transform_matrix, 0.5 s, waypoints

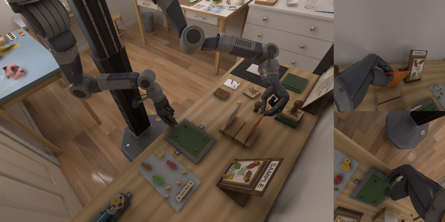R 387 -31 852, 87 6 -49, -50 7 -87, 19, tips 15 30 124, 24 64 125, 6 64 125, -10 41 66, -22 39 59. L 676 179 960, 1 -80 -60, -100 -2 0, 0, tips 14 -39 124, 21 -51 125, 6 -52 124, -11 -43 56, -22 -41 51. Base. Camera 723 -316 1484, -50 39 -77, 71 70 -11
right matrix: 0.019 -0.496 0.868 0.387 -0.996 0.066 0.059 -0.031 -0.087 -0.866 -0.493 0.852; gripper: 0.019; thumb: 0.015 0.030 0.124; index: 0.024 0.064 0.125; middle: 0.006 0.064 0.125; ring: -0.010 0.041 0.066; little: -0.022 0.039 0.059
left matrix: 0.016 -1.000 0.013 0.676 -0.603 -0.021 -0.797 0.179 0.797 0.005 -0.604 0.960; gripper: 0.000; thumb: 0.014 -0.039 0.124; index: 0.021 -0.051 0.125; middle: 0.006 -0.052 0.124; ring: -0.011 -0.043 0.056; little: -0.022 -0.041 0.051
base: 0.000 0.000 0.000

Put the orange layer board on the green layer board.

right matrix: 0.148 0.031 0.989 0.393 -0.986 0.084 0.145 -0.039 -0.078 -0.996 0.043 0.898; gripper: 0.020; index: 0.024 0.065 0.125; ring: -0.010 0.040 0.065; little: -0.021 0.039 0.059
left matrix: 0.045 -0.999 -0.010 0.673 -0.603 -0.019 -0.798 0.177 0.797 0.042 -0.603 1.058; thumb: 0.018 -0.062 0.113; index: 0.020 -0.038 0.119; middle: 0.005 -0.043 0.120; ring: -0.010 -0.043 0.056; little: -0.021 -0.041 0.052
